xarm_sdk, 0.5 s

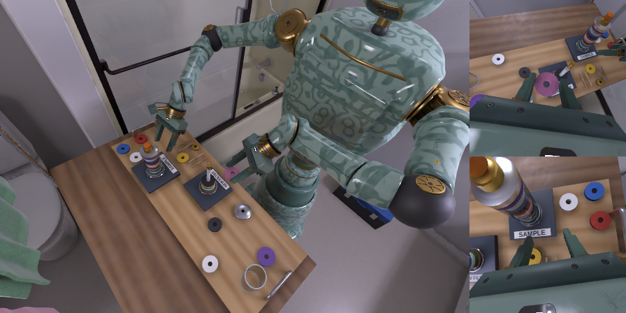R 520 -352 927, 53 6 -85, 11 -99 -1, 60. L 455 -52 1038, 59 -31 -74, -49 -87 -3, 46. Base. Camera 734 177 1597, -46 -38 -80, -74 67 11
right.set_servo_cartesian([520.4, -352.2, 927.3, -179.6, -31.9, 5.9])
right.set_gripper_position(461)
left.set_servo_cartesian([454.5, -51.6, 1038.4, -177.9, -41.8, -30.9])
left.set_gripper_position(356)
base.move(0.0, 0.0, 0.0)

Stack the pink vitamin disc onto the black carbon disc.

right.set_servo_cartesian([602.5, -406.8, 899.4, -179.8, -32.2, -0.3])
left.set_servo_cartesian([480.9, -126.3, 1044.7, -178.1, -42.2, -30.9])
left.set_gripper_position(292)
base.move(0.1, -0.2, 0.0)
